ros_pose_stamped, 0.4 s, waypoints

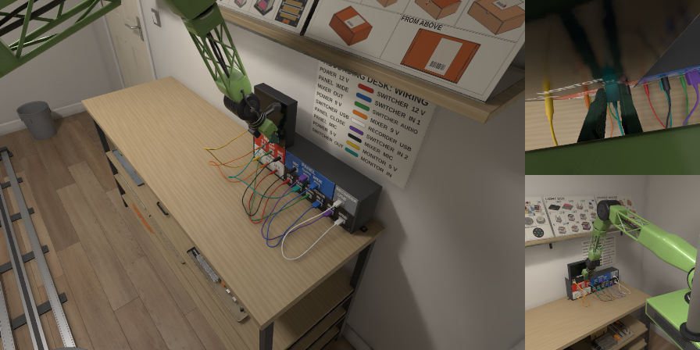R 1025 291 994, 55 15 -82, 27 -96 0, 20. Base. Camera 579 -613 1676, 31 70 -65, 92 -40 1
pose: {position: {x: 1.0250, y: 0.2910, z: 0.9936}, orientation: {x: -0.945, y: -0.132, z: -0.297, w: 0.040}}
gripper: {position: 0.0196}
base: {forward: 0.0000, left: 0.0000, turn_left: 0.000}

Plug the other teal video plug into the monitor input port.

pose: {position: {x: 1.0213, y: 0.2903, z: 0.9946}, orientation: {x: -0.945, y: -0.128, z: -0.298, w: 0.039}}
gripper: {position: 0.0308}
base: {forward: -0.0001, left: 0.0001, turn_left: 0.000}
